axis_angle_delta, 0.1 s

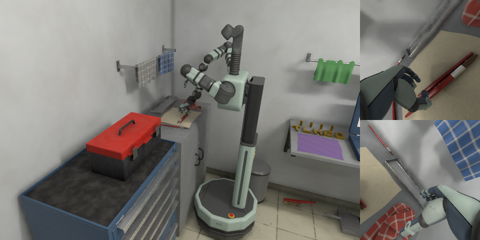R 427 -235 1090, 0 0 -100, 100 0 0, 81, tips 13 -10 103, 18 89 104, 3 90 105, -11 90 102. L 407 -28 938, -1 0 -100, -100 -8 1, 14, tips 14 -21 90, 14 -58 91, 5 -37 62, -8 -34 55. Base. Camera -168 1622 1734, 31 -84 -44, -94 -35 2

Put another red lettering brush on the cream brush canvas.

right position: 0.0 0.0 0.0
left position: 0.2 2.1 0.6; rotation: 0.01 0.00 1.00 8.8; gripper: 1.4; thumb: 0.0 0.1 0.0; index: 0.0 0.0 0.0; middle: 0.0 0.0 -0.1; ring: 0.0 0.0 0.0
base: 0.0 0.0 0.0
